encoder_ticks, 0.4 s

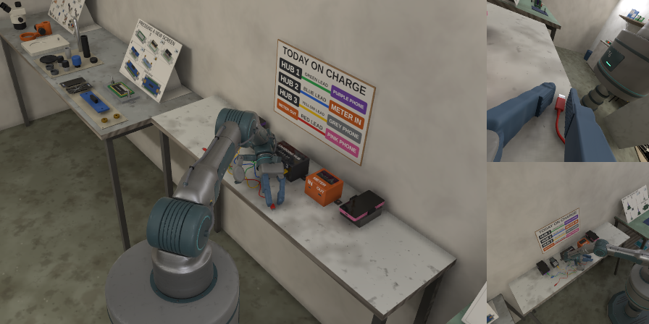R joints -49 79 54 -24 107 -27, 433 319 876, -24 -87 -43, -97 20 14, 23. Torso joints 255. Base. Camera -171 -862 2024, 31 74 -59, 92 -38 1
1488,2952,2666,1774,3263,1735,23,255,0,0,2048

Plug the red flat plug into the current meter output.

1488,2958,2662,1774,3263,1736,23,255,0,0,2048
